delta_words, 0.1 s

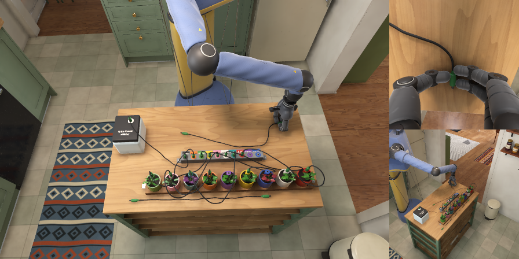R 398 1187 715, -1 100 0, -5 0 100, 8, tips 0 -19 159, 15 8 160, -15 14 160. Base. Camera 2071, -4 87 50, 100 4 0

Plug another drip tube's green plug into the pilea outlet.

R right 0 close 8t500515492i500491494m500489495 B500500500
